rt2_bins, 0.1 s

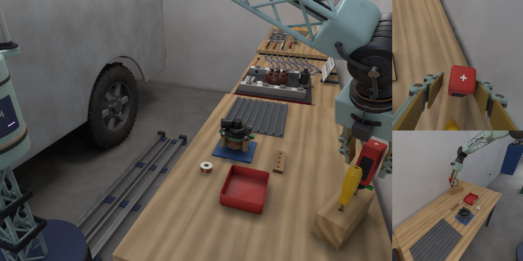R 1196 120 175, 24 45 -86, 89 -46 1, 66. Base. Camera 985 -552 568, -28 83 -49, 94 33 2

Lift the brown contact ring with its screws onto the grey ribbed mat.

0 124 121 141 128 128 128 160 128 128 128
